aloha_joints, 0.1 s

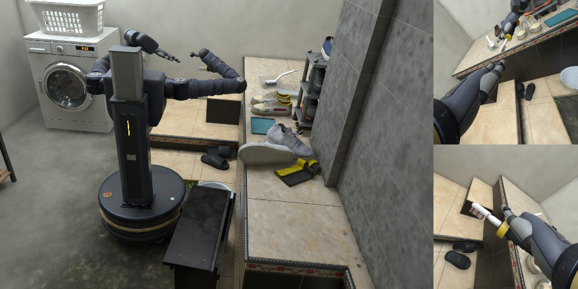R joints 87 74 -66 122 54 -92 65, 515 -380 834, 17 -11 -98, 89 -41 20, 0, tips 65 96 78, 21 44 89, 5 39 83, -11 37 78, -29 43 69. L joints 85 17 -58 80 97 -77 -11, 541 -56 856, -10 -17 -98, -26 96 -14, 30, tips 55 -104 75, 27 -143 97, 4 -153 102, -18 -145 98, -40 -123 85. Torso joints 401. Base. Camera -1536 -427 1564, 85 -1 -53, 3 -100 6
[1.485, 0.294, -1.012, 1.398, 1.689, -1.343, -0.188, 0.31, 0.055, -0.104, 0.075, 0.027, -0.143, 0.097, 0.004, -0.153, 0.102, -0.018, -0.145, 0.098, -0.040, -0.123, 0.085, 1.525, 1.298, -1.159, 2.130, 0.946, -1.602, 1.131, 0.00, 0.065, 0.096, 0.078, 0.021, 0.044, 0.089, 0.005, 0.039, 0.083, -0.011, 0.037, 0.078, -0.029, 0.043, 0.069, 0.401, 0.000, 0.000, 0.000]

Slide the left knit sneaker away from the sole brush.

[1.485, 0.294, -1.012, 1.398, 1.690, -1.343, -0.189, 0.31, 0.056, -0.104, 0.075, 0.027, -0.143, 0.097, 0.004, -0.152, 0.103, -0.018, -0.145, 0.098, -0.040, -0.123, 0.085, 1.526, 1.296, -1.159, 2.129, 0.947, -1.604, 1.131, 0.00, 0.064, 0.095, 0.080, 0.021, 0.042, 0.083, 0.005, 0.039, 0.077, -0.011, 0.037, 0.073, -0.029, 0.043, 0.067, 0.401, 0.005, 0.000, 0.012]
